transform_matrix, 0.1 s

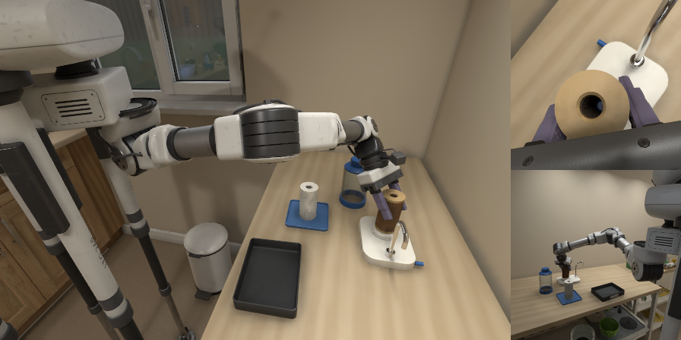R 847 -170 109, 21 -55 -81, -94 -34 -1, 52. Base. Camera 406 -607 555, 16 85 -50, 97 -22 -6
matrix: 0.274 -0.939 0.206 0.847 -0.760 -0.343 -0.552 -0.170 0.589 -0.006 -0.808 0.109; gripper: 0.052
base: 0.000 0.000 0.000

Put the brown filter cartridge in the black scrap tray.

matrix: 0.275 -0.939 0.205 0.847 -0.761 -0.343 -0.551 -0.170 0.588 -0.004 -0.809 0.119; gripper: 0.039
